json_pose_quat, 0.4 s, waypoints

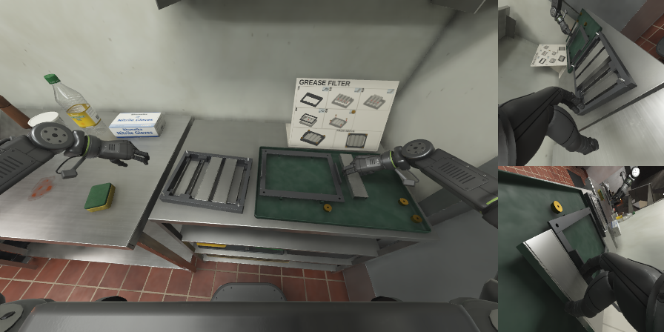R 524 -411 47, 34 -3 -94, 9 100 0, 45, tips 13 10 104, 20 68 105, 6 68 105, -8 34 51, -17 33 46. L 502 392 137, 33 9 -94, -25 97 0, 54, tips 12 -6 105, 20 -72 105, 5 -72 105, -9 -34 56, -18 -33 50. Base. Head 0 50. Camera 130 0 572, 64 0 -77, 0 -100 0
{"right": {"position": [0.524, -0.411, 0.047], "rotation": [0.174, 0.045, 0.984, -0.009], "gripper": 0.045, "thumb": [0.013, 0.010, 0.104], "index": [0.020, 0.068, 0.105], "middle": [0.006, 0.068, 0.105], "ring": [-0.008, 0.034, 0.051], "little": [-0.017, 0.033, 0.046]}, "left": {"position": [0.502, 0.392, 0.137], "rotation": [0.172, -0.125, 0.977, 0.023], "gripper": 0.054, "thumb": [0.012, -0.006, 0.105], "index": [0.020, -0.072, 0.105], "middle": [0.005, -0.072, 0.105], "ring": [-0.009, -0.034, 0.056], "little": [-0.018, -0.033, 0.050]}, "base": [0.000, 0.000, 0.000], "head": [0.000, 0.880]}

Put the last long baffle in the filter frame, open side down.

{"right": {"position": [0.525, -0.345, 0.087], "rotation": [0.178, 0.049, 0.983, -0.010], "gripper": 0.030, "thumb": [0.015, 0.034, 0.100], "index": [0.019, 0.056, 0.104], "middle": [0.005, 0.055, 0.101], "ring": [-0.008, 0.034, 0.048], "little": [-0.017, 0.033, 0.044]}, "left": {"gripper": 0.053, "middle": [0.005, -0.073, 0.105], "ring": [-0.009, -0.034, 0.055]}}
